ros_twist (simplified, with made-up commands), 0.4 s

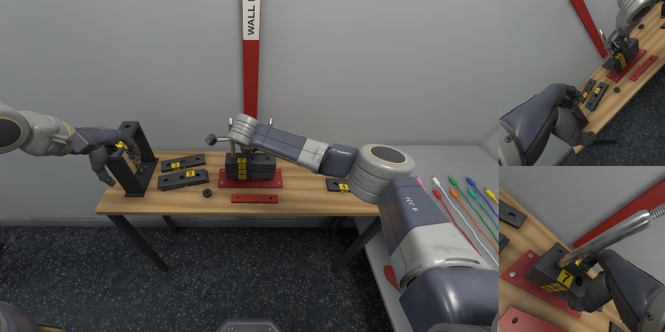R 642 -4 883, 0 -15 -99, 100 -1 0, 65, tips 16 6 124, 24 86 125, 6 86 126, -10 42 58, -21 40 53. L 443 297 1051, 0 -1 -100, -97 26 0, 67, tips 15 -6 124, 24 -88 126, 6 -88 125, -10 -40 66, -21 -40 59. Base. Head 0 48. Camera 113 2 1421, 67 0 -74, 0 -100 0

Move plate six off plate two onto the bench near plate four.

right_twist: {linear: {x: 0.001, y: 0.005, z: 0.025}, angular: {x: 0.00, y: 0.00, z: 0.00}}
right_gripper: {position: 0.063}
right_thumb: {thumb_x: -0.003, thumb_y: 0.003, thumb_z: 0.002}
right_index: {index_x: 0.000, index_y: 0.000, index_z: 0.000}
right_middle: {middle_x: 0.000, middle_y: -0.002, middle_z: -0.001}
right_ring: {ring_x: 0.000, ring_y: -0.003, ring_z: 0.013}
right_little: {little_x: -0.002, little_y: 0.000, little_z: 0.002}
left_twist: {linear: {x: 0.013, y: -0.002, z: -0.018}, angular: {x: 0.02, y: 0.00, z: 0.04}}
left_gripper: {position: 0.068}
left_thumb: {thumb_x: 0.000, thumb_y: 0.000, thumb_z: 0.000}
left_index: {index_x: 0.000, index_y: 0.000, index_z: 0.000}
left_middle: {middle_x: 0.000, middle_y: 0.000, middle_z: 0.000}
left_ring: {ring_x: 0.000, ring_y: 0.000, ring_z: 0.000}
left_little: {little_x: 0.000, little_y: 0.000, little_z: 0.000}
cmd_vel: {linear: {x: 0.000, y: 0.000}, angular: {z: 0.000}}
head: {pan: 0.00, tilt: 0.00}
